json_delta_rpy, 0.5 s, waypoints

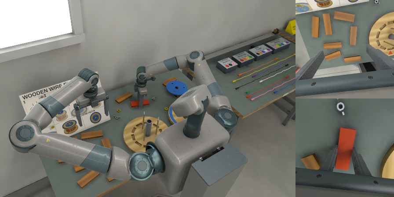R 660 -151 868, 0 0 -100, -96 28 0, 41. L 450 265 1145, 0 -2 -100, -1 -100 2, 128. Base. Camera -363 559 2115, 57 -43 -69, -54 -84 8

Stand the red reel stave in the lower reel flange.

{"right": {"position": {"x": -43.8, "y": 58.9, "z": 83.8}, "rotation": {"roll": 20.0, "pitch": -5.4, "yaw": -0.5}, "grip": 0.23}, "left": {"position": {"x": 56.2, "y": -121.4, "z": -5.7}, "rotation": {"roll": -17.6, "pitch": 1.4, "yaw": -8.8}, "grip": 0.69}}
